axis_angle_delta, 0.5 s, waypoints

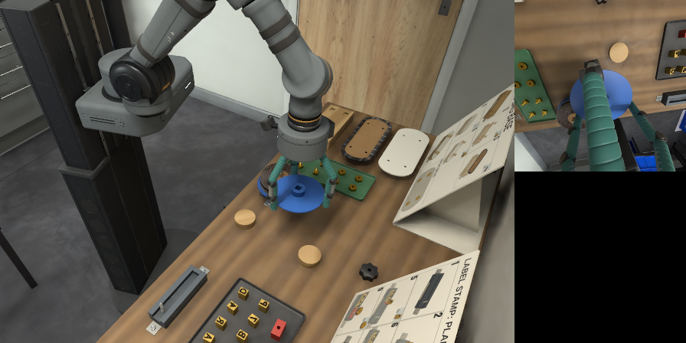R 519 -141 111, 1 -1 -100, 32 -95 1, 117. Base. Camera 598 -765 746, -20 72 -67, 96 26 -1

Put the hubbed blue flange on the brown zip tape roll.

position: -6.0 10.2 -0.4; rotation: 0.12 0.10 0.99 4.1; gripper: 10.7
base: 0.0 0.0 0.0
